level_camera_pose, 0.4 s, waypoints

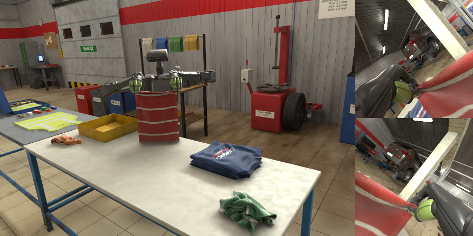R -293 329 1752, -2 73 -68, -2 -68 -73, 0, tips 17 38 125, 21 53 126, 9 52 127, -13 47 121, -27 49 109. L -41 333 1748, 6 74 -67, -5 67 74, 0, tips 16 -38 124, 20 -54 126, 7 -53 127, -13 -47 122, -28 -49 109. Base. Camera 729, -2 29 96, 100 6 0
R427582688498573432498432427000t500500500i500500500m500500500r500500500l500500500 L490583687506574433495567574000t500500500i500500500m500500500r500500500l500500500 B500500500

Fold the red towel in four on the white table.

R427588677498574433498433426000t504537480i498478489m496486492l500501500 L490588676506575434494566575000t504465481i499522490m498514493r500499500
